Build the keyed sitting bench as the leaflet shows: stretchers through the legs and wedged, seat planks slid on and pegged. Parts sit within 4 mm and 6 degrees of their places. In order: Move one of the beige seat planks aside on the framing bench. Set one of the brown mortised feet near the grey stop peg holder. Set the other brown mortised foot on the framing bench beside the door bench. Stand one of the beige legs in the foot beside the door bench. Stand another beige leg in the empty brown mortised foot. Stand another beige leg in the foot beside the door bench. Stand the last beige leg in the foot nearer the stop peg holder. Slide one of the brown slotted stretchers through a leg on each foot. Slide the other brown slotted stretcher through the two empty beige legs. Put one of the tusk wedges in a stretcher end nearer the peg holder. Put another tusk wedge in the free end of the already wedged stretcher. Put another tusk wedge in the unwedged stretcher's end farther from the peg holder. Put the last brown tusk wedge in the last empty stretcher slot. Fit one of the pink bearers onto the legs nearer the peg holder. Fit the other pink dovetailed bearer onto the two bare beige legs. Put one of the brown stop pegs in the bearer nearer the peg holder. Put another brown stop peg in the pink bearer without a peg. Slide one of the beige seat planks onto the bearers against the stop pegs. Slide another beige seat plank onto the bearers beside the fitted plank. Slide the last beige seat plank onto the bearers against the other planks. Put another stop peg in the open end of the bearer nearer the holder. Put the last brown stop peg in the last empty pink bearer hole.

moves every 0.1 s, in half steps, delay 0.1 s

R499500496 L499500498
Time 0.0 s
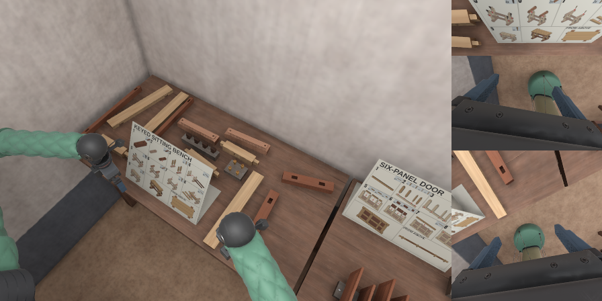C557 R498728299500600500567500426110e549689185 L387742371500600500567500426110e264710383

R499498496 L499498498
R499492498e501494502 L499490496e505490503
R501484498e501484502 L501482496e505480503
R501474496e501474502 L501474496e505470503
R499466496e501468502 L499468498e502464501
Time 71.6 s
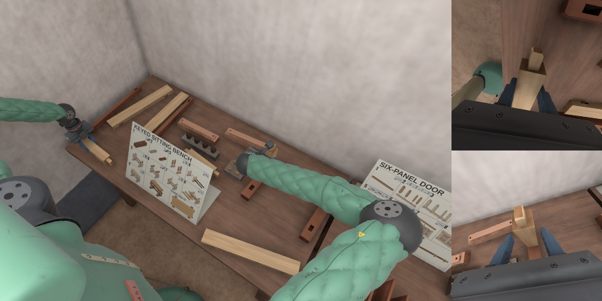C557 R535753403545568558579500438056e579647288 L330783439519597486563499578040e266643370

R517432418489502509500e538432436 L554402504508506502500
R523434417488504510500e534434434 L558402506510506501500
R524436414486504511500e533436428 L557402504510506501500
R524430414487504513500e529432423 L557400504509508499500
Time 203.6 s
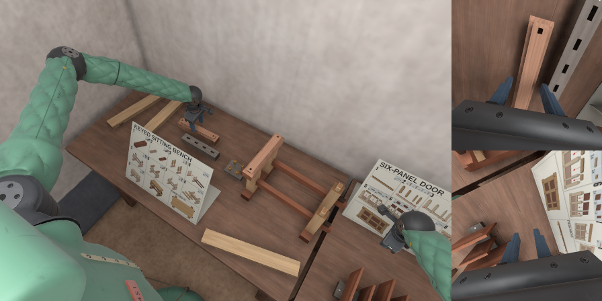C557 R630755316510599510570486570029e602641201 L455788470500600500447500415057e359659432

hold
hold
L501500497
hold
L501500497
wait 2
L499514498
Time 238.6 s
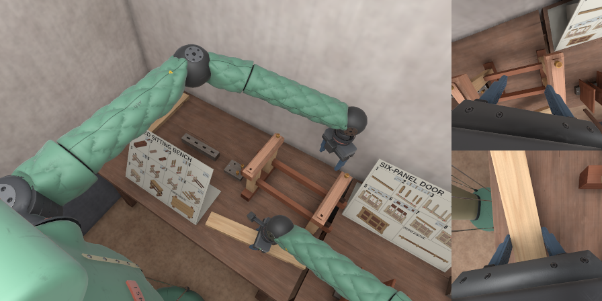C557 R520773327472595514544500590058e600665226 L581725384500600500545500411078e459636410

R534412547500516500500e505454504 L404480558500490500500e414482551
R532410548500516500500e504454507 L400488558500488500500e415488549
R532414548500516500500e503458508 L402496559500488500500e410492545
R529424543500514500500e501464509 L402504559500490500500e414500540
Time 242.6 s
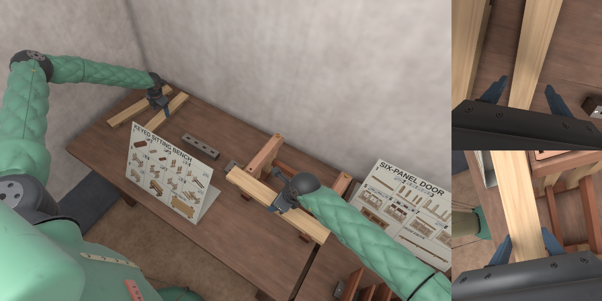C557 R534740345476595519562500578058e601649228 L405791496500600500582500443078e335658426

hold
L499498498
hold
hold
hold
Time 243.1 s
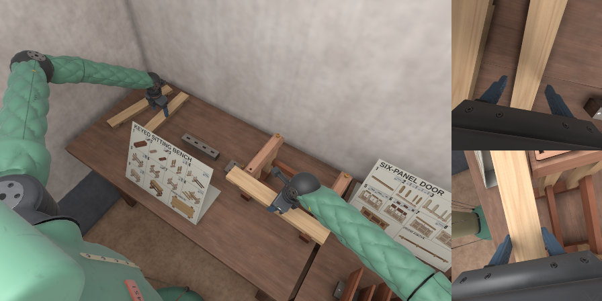C557 R534740345476595519562500578058e601649228 L404791496500600500582500443078e335658426

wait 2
R501498494 L504498495
R503498493
hold
L500498496
hold
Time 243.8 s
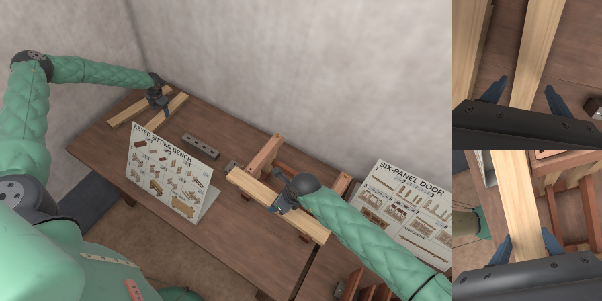C557 R534740345476595519562500578058e601649227 L405791496500600500582500443078e335658426

hold
R503500501
R509502506
R512502511
R512500511
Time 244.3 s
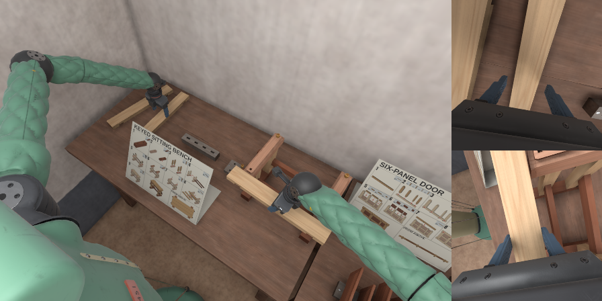C557 R536740346475595519562500578058e601649228 L405791496500600500582500443078e335658426

R512500511
R512500511
R509498511
R508500509
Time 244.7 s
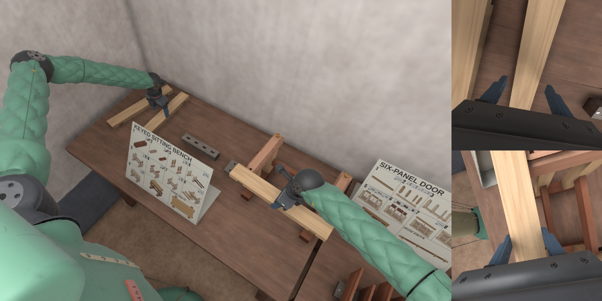C557 R538740349475595519562500578058e601649230 L405791496500600500582500443078e335658426

R506500506
R506500501
L501498497
hold
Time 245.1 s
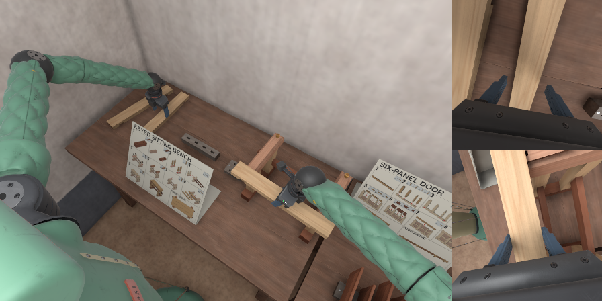C557 R539740351476595519562500578058e601650230 L405791496500600500582500443078e335658426

hold
R506500506 L501510497
R516498518501498502500 L501524497
R528498534e495502529 L501534497
R538498545e493500538 L499534498
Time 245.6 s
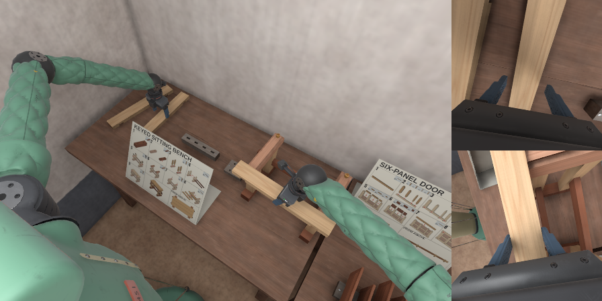C557 R541740354475595519561500579058e601650233 L405794496500600500582500443078e337660426

R543500553 L498528497
R545500557 L500522496
R548500557 L500516496
R547498556 L501508497
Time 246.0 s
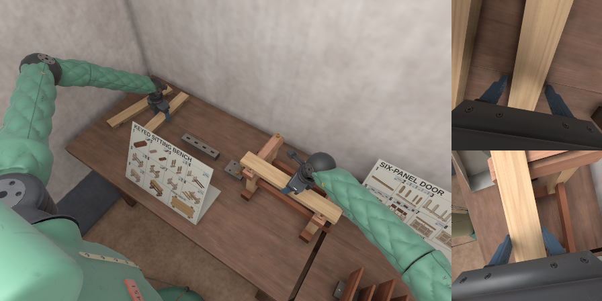C557 R551740366474595519561501579058e599651241 L405801496500600500582500443078e340662427

R548498557
R546498559 L499500498
R543498553
R540498548
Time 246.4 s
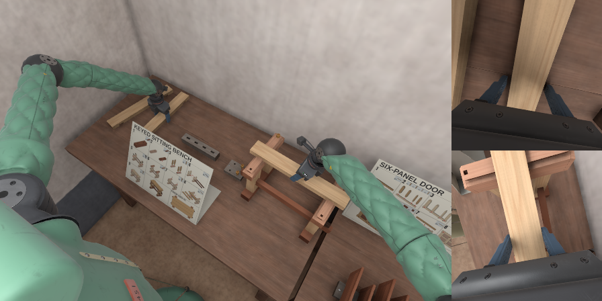C557 R561740378474595519561501579058e597653249 L405801496500600500582500443078e340662427

R533498538e488504541
R524498527
R515498517
R509498511
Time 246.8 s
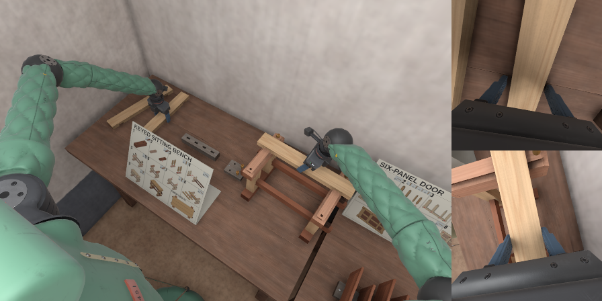C557 R567740386475595519561501579058e595654255 L405801496500600500582500443078e339663427

hold
R502498499
hold
hold
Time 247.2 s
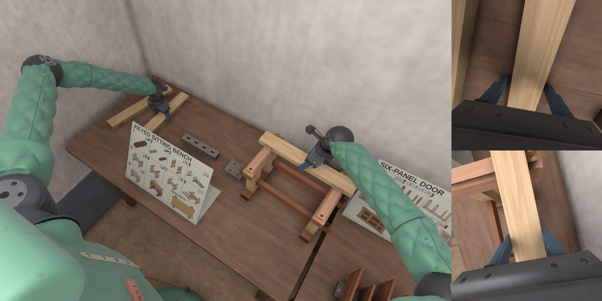C557 R568740388475595519562500579058e595654256 L405801496500600500582500443078e339663427

hold
R500500496500500500510 L501498497500500500460
R500500496500500500505 L501498497500500500460
L501498497500500500460
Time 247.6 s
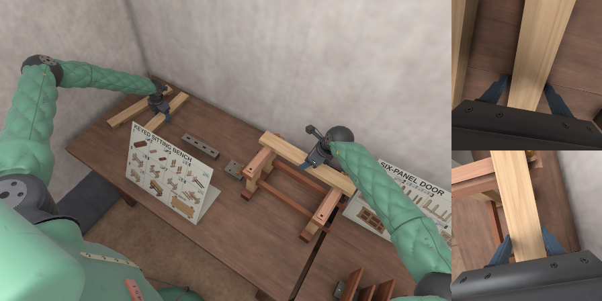C557 R568740388475595519562500579061e595654256 L405801496500600500582500443069e340663427

R501500497 L500500496500500500460
L501500497500500500490
L501500497500500500490
L499500498502500499490
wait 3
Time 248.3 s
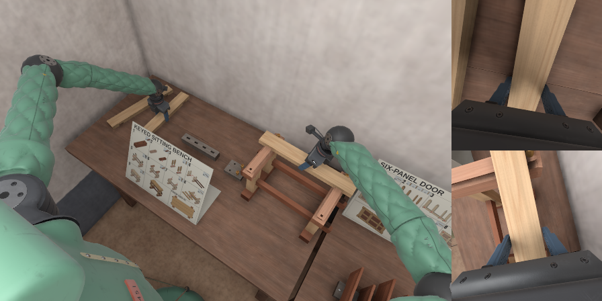C557 R568740388475595519562500579063e595654256 L405801496500600500582500443058e339663427

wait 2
R501480494 L501478497500500500500
R507460489 L501456497
R521446470500502496500 L501428497e479468497
R534444446497504492500 L501410497502502499500e470462493
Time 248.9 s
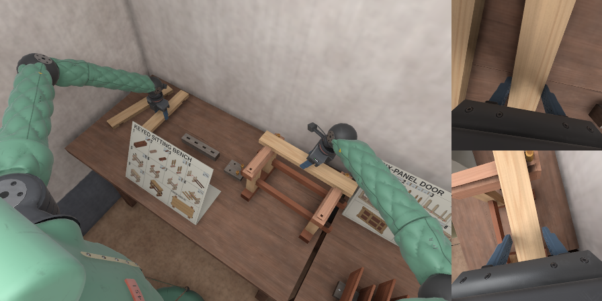C557 R570734385476595519562500579063e596650252 L405794496500600500582500443058e335659426

R547458424497506488500 L501394497500506500500e466462491
R554474409496506486500 L500388496500508500500e461464487
R557490406496506486500 L501384497500506500500e463464486
R558498405494506487500 L499384498500506500500
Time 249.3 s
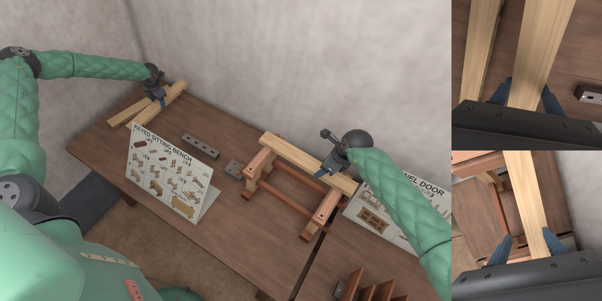C557 R581727368486597518565496576063e600642236 L405771496500600500580500440058e325650422

R557506406495504489500 L502384499500508500500
R556512404495504489500 L501386497500508500500
R557514403496504490500e506494426 L501384497500508500500
R557514406496504490500e503494425 L503386493500508500500e482476490
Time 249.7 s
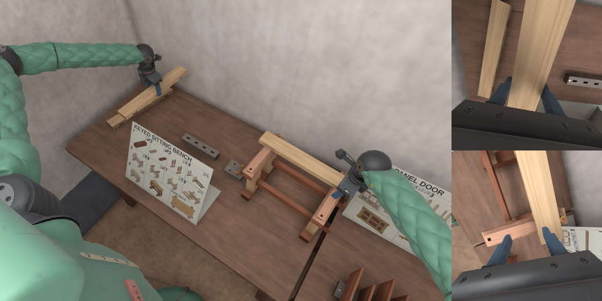C557 R591728350494599515567493574063e602640222 L405749496500600500576500436058e318646419

R557514403496504490500e501498426 L514388484500510500500
R557514403496504490500e499500423 L527392471500514500500
R556516404496504490500e496502422 L544416449500518500500
R555514407498506489500e494502426 L561438431500520500500
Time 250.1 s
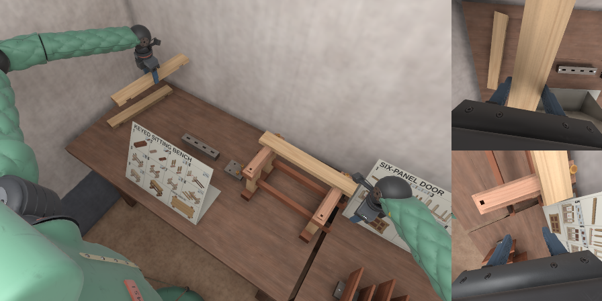C557 R604732328502599513569489572063e601639200 L410725490500600501569500428058e312641415

R552514413496506490500e493502432 L570464419500522500500
R547512424497504492500e492500446 L575480413500522500500
R533510444499502494500e494504464 L576494410498522501500
R522506460 L578496409497522499500
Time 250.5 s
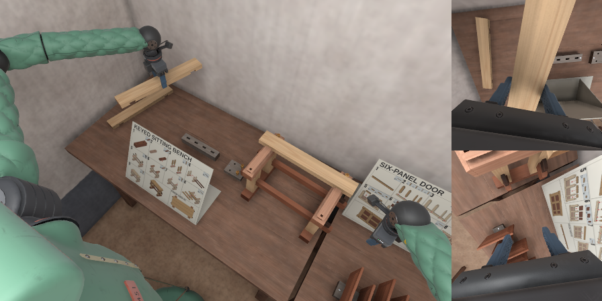C557 R614734312508599511570487570063e600640187 L425720472500600501557501418058e315640417

R513502475498500497500 L575498413499522498500
R507504481 L576500410500522500500
R504500491 L574500411500522500500
L574498411499522498500e556488526
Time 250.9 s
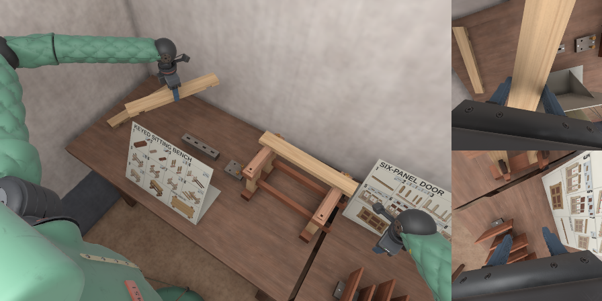C557 R616735309509599510570486570063e599640184 L441720454500600501543501410058e322639421

L574498411499522498500e559486527
L577498412500522500500e567484529
L574500411500520500500e569486528
L574498411500520500500e574488527
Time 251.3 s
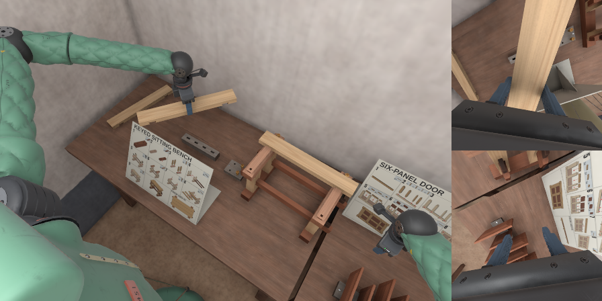C557 R616735309509599510570486570063e599640184 L457720436500600501528501404058e335636426

L576496410500522500500e585486527
L574498411499522498500e589490525
L574500411499522498500e592490523
L572498412499522498500e597486519
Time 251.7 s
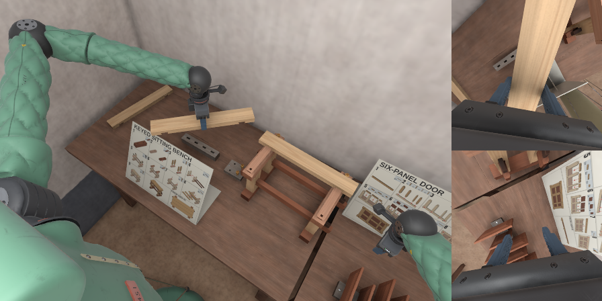C557 R616735309509599510570486570063e599640184 L473720417500600500512500401058e352633431

L574498414500522500500
L574498414500522500500
L574498411500522500500e611496511
L572500415500520500500e606490507
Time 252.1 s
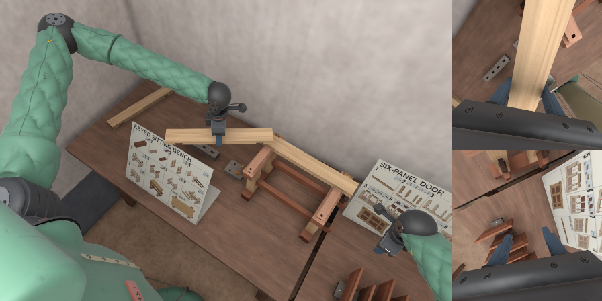C557 R616735309509599510570486570063e599640184 L489720399500600500496500400058e373631434

L574498411499522498500e616494501
L572498412499522498500e609498498
L574498414499522498500e615500492
L572500415500520500500e615498487
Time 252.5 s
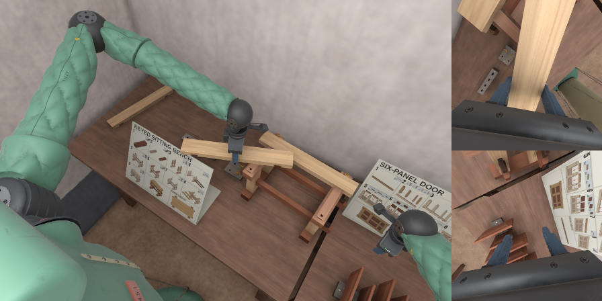C557 R616735309509599510570486570063e599640184 L505720380500600500480500402058e396630433

L574498411500522500500e620502481
L572498412500522500500e617504476
L572500415499520498500e612504472
L571504413499522498500e609504467
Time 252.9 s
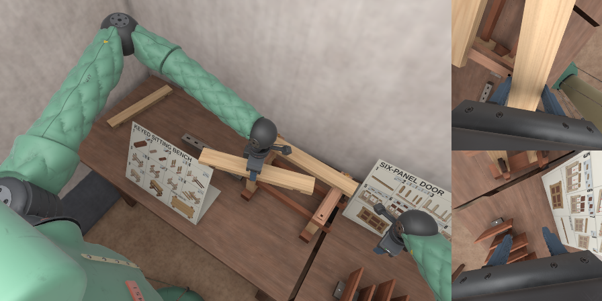C557 R616735308509599510570486570063e599640184 L521720362500600500465500406058e420630428

L568516417499526498500e607516464
L564536425500528500500e602528462
L545558448499526498500e575538472
L523574469499524498500
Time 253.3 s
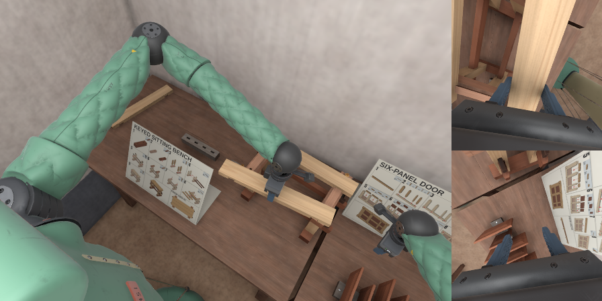C557 R616735308509599510570486570063e599640184 L534728346499600500448500415058e440634421

L507566489501520497500
L498550497502512499500
L496530500500506500500
L497518499500504500500
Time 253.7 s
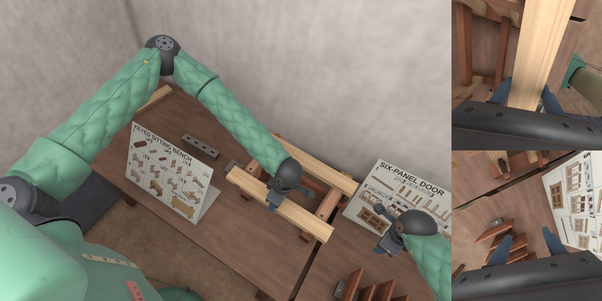C557 R616735309509599510570486570063e599640184 L535739344500600500439500421058e444641419

hold
R497500499 L497500499
hold
hold
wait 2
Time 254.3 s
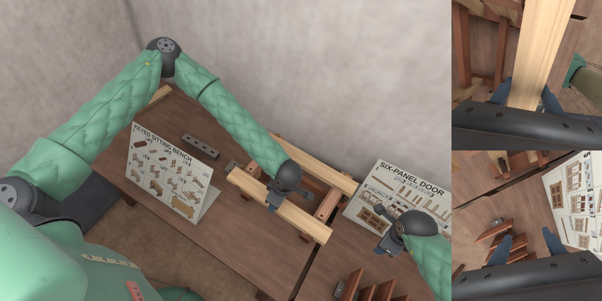C557 R616735308509599510570486570063e599640184 L536740344500600500438500421058e444642419

R496498500 L494500501
R495498503 L492500503
hold
hold
hold
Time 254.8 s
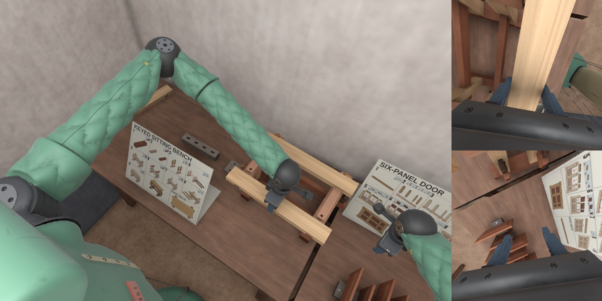C557 R616735309509599510570486570063e599640184 L535740345500600500438500421058e443642420

L501500506
L504502514
L506502517
R496498500 L506502517500502500500
L508500516e505500497
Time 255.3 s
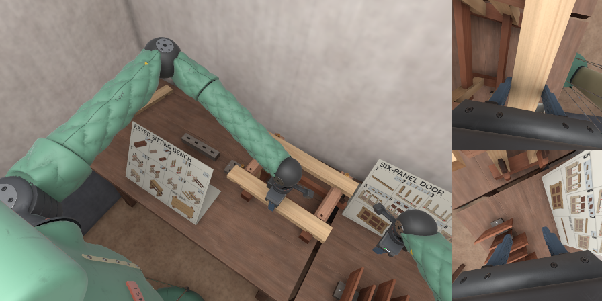C557 R616735309509599510570486570063e599640184 L536741347500600500438500422058e443643420

Re503498508 L507500515e502500496
L507498512e504500500
Re501498509 L505500511
L503502508e503504498
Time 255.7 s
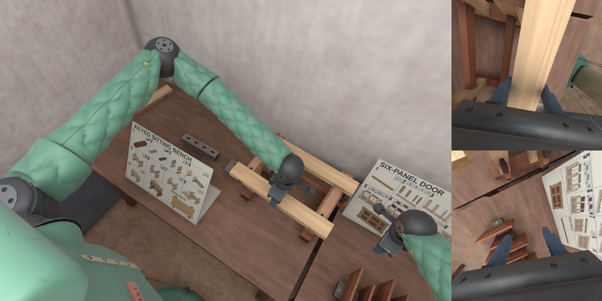C557 R616734309509599510570486570063e599638185 L539740350500600500437500422058e443642420

Le505504497
hold
hold
hold
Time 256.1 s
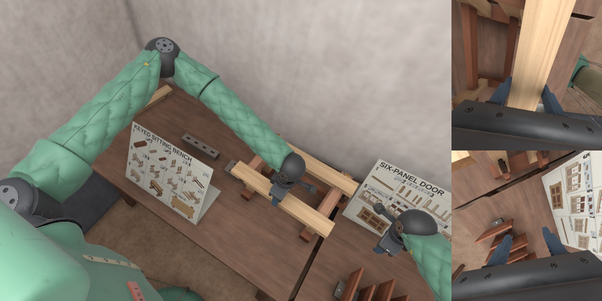C557 R616735309509599510570486570063e599640184 L539741351500600500437500422058e443642420

L503498508
L512496519
L524496535500500500500
L533496545
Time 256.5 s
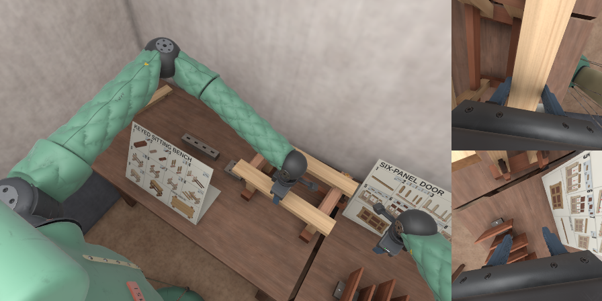C557 R616735309509599510570486570063e599640184 L542741354500600500437500422058e443643420

L538496554e511504495
Re501502509 L541496554e515504490
L540498553e516508492
Re500514504 L535502549e513512494
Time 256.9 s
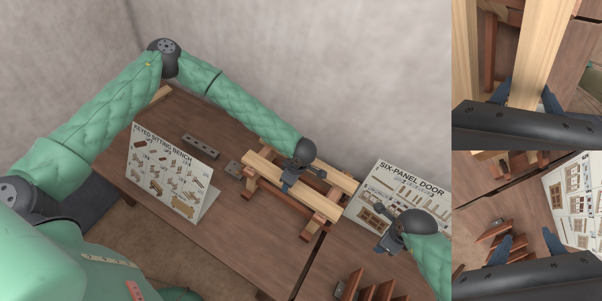C557 R616735309509599510570487570063e599640184 L551741365500600499437499422058e445644419

L529494543e512504497
L518500529e510510494
L511496517e510506496
L504500510e507504496
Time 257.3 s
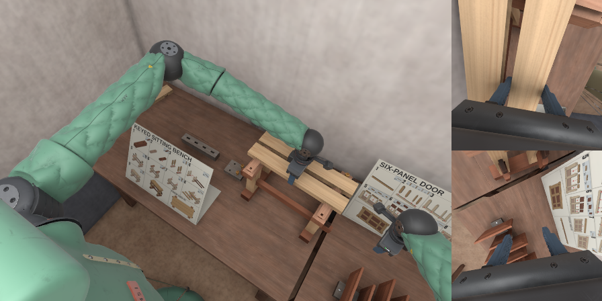C557 R616735309509599510570487570063e599641184 L556741372500600500437499422058e446645418

L501496506e508502497
Le505506497
hold
hold
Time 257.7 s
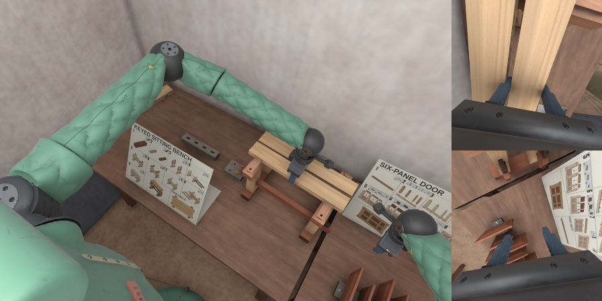C557 R616735309509599510570486570063e599639184 L557741373500600500437500422058e447644418

hold
L497498499500500500510
L497498499500500500505
hold
hold
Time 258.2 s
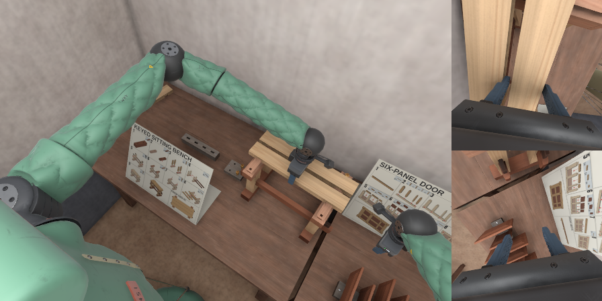C557 R616735309509599510570486570063e599639184 L557740373500600500437500422063e447644418

hold
hold
L496480500
L490458504500498500515
L471448521500492500500
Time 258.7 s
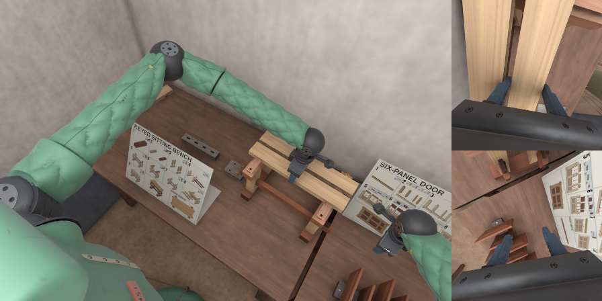C557 R616735309509599510570486570063e599639184 L557738373500600500437500422063e445642419

L446456541500484500500e441472527
L421470559500478500500e422478534
L409488566500474500500e409486536
L406496568500472500500e404494534
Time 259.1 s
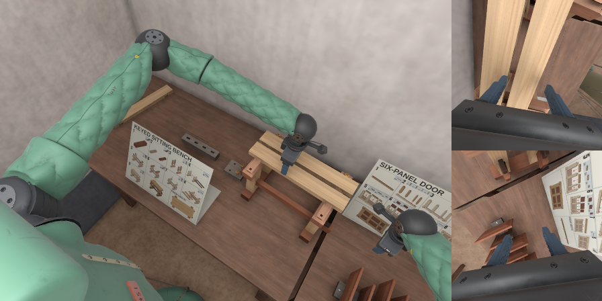C557 R616734309509599510570486570063e599640184 L545730382500600500448500415078e429637426

L409494569500472500500e401496531
L409496569498472501500e407494525
L404502569498472501500
L405504571500474500500
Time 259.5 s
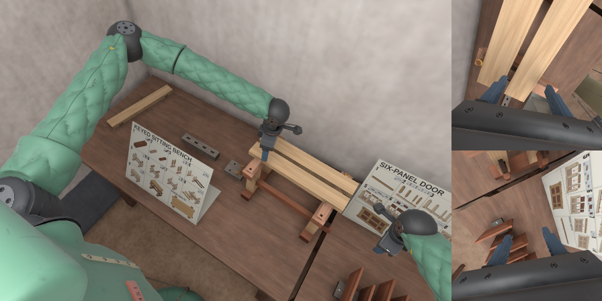C557 R616735309509599510570486570063e599640184 L526729397500600499466499406078e408636432

L407508570500476500500e407504513
L408516567500476500500
L408520567500478500500
L409528566501480502500e417516503
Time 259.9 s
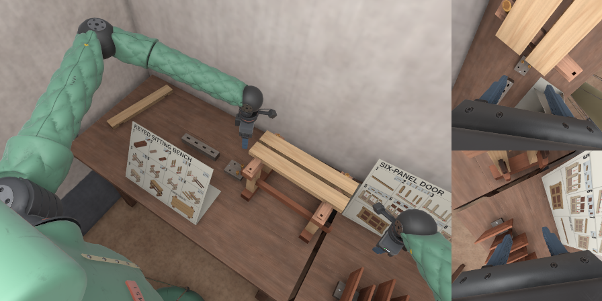C557 R616735309509599510570486570063e599639184 L507731412501600500484500401078e386637434

L412532567501482502500e422510499
L413536564500484500500e425516497
L413538564500484500500e421520495
L411540565500482500500e425520493
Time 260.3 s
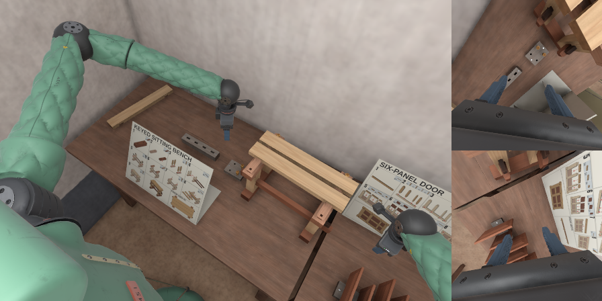C557 R616734309509599510570486570063e599639184 L488738426500600499497499400078e368640434

L411542565501484502500e428520491
L413536564500484500500e432514489
L413542564500484500500e438518487
R499500498 L414538566502484499500e442516487
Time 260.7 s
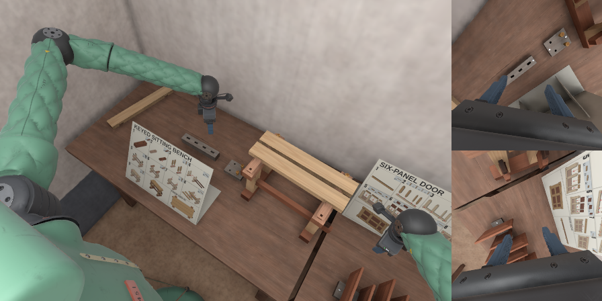C557 R616735309509599510570486570063e599639185 L470747440500600499509499400078e352644431

L411538565503484501500e446516485
L414538563501484502500e451514486
L414540563500482500500e457512487
L416538562500484500500
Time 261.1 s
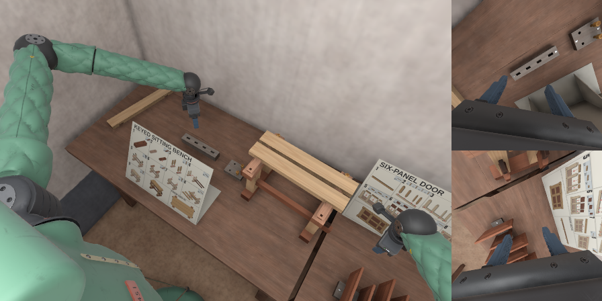C557 R616734309510599510570486570063e599640184 L452755455500600500521500402078e340647428

L414536563500484500500
L414536563500484500500
L414538563502484499500e475510490
L414538563503484501500
